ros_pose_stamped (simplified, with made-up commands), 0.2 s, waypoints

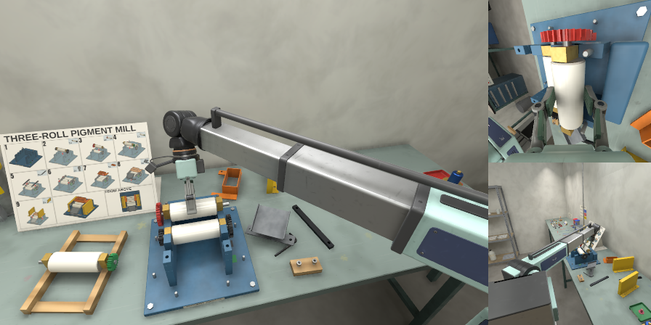R 603 -545 135, 0 47 -88, 0 -88 -47, 49. Base. Camera 577 -21 648, -18 -79 -58, -98 22 1
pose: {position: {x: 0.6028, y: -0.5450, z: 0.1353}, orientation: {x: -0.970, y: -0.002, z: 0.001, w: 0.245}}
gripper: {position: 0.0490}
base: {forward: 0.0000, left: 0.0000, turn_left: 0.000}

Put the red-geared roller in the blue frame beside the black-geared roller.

pose: {position: {x: 0.6028, y: -0.5450, z: 0.1313}, orientation: {x: -0.969, y: -0.003, z: 0.001, w: 0.245}}
gripper: {position: 0.0391}
base: {forward: 0.0005, left: 0.0000, turn_left: 0.000}
